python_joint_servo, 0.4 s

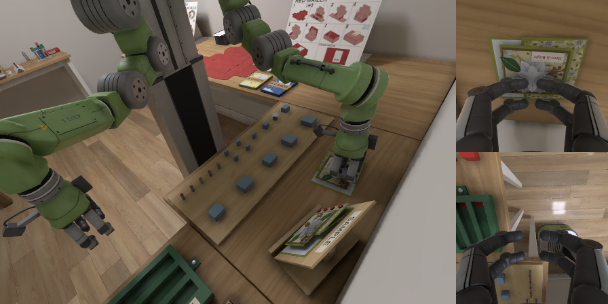R joints 56 -27 96 41 123 146 -115, 300 -515 910, 0 4 -100, -100 -1 0, 22, tips 18 -19 131, 18 19 130, -18 19 131, -18 -19 130. L joints -19 27 35 35 35 -112 -27, 621 20 817, 8 1 -100, -12 99 0, 11, tips 19 14 131, 18 -13 130, -18 -13 131, -18 13 131. Torso joints 681. Base. Camera 731 -429 1312, -60 43 -67, 70 69 -18
right.servo_j([0.982, -0.478, 1.683, 0.718, 2.143, 2.546, -2.000])
right.gripper.move(0.022)
right.move_thumb(0.018, -0.019, 0.131)
right.move_index(0.018, 0.019, 0.130)
right.move_middle(-0.018, 0.019, 0.131)
right.move_ring(-0.018, -0.019, 0.130)
left.servo_j([-0.333, 0.470, 0.608, 0.608, 0.606, -1.963, -0.477])
left.gripper.move(0.011)
left.move_thumb(0.019, 0.014, 0.131)
left.move_index(0.018, -0.013, 0.130)
left.move_middle(-0.018, -0.013, 0.131)
left.move_ring(-0.018, 0.013, 0.131)
torso.move(0.681)
base.move(0.000, 0.000, 0.000)

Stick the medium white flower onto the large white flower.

right.servo_j([0.980, -0.475, 1.681, 0.716, 2.143, 2.546, -1.998])
right.move_thumb(0.018, -0.020, 0.131)
right.move_middle(-0.018, 0.019, 0.130)
left.servo_j([-0.334, 0.478, 0.573, 0.602, 0.583, -1.919, -0.498])
left.move_thumb(0.018, 0.013, 0.131)
left.move_index(0.018, -0.013, 0.131)
